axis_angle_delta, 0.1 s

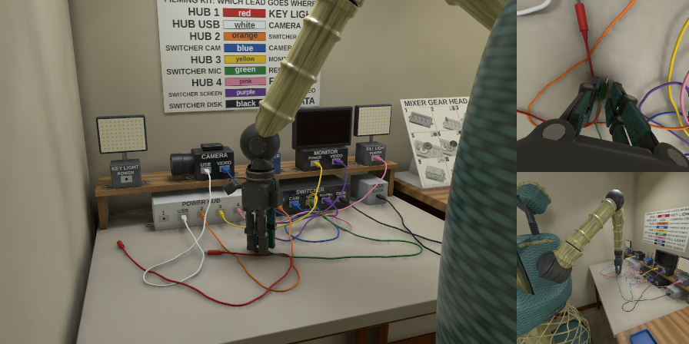R 677 -115 31, -1 0 -100, 35 -94 0, 21. Base. Camera 21 451 431, 73 -63 -26, -65 -76 -1

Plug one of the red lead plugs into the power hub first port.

position: -0.1 0.0 -0.7; rotation: 0.06 -1.00 -0.08 0.2
base: 0.0 0.0 0.0
